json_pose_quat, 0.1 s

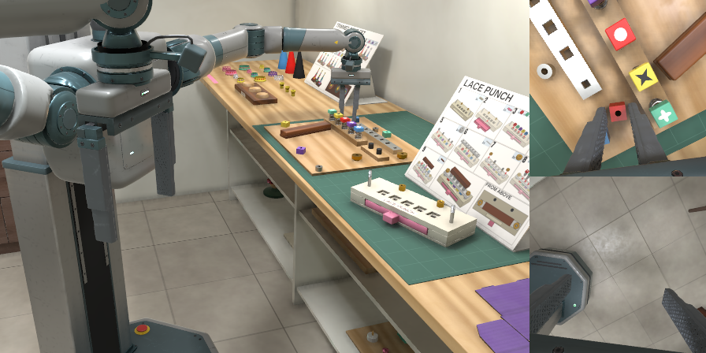R 400 -449 1073, 0 0 -100, 0 -100 0, 128. L 402 817 836, 0 0 -100, -96 -28 0, 31. Base. Camera 774 -987 1382, -32 86 -39, 94 35 0
{"right": {"position": [0.400, -0.449, 1.073], "rotation": [0.000, -1.000, 0.000, 0.001], "gripper": 0.128}, "left": {"position": [0.402, 0.817, 0.836], "rotation": [0.001, 0.801, -0.598, -0.002], "gripper": 0.031}, "base": [0.000, 0.000, 0.000]}

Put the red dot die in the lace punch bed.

{"right": {"rotation": [0.001, -1.000, 0.000, 0.001]}, "left": {"position": [0.402, 0.816, 0.830], "rotation": [0.000, 0.800, -0.600, -0.001]}}
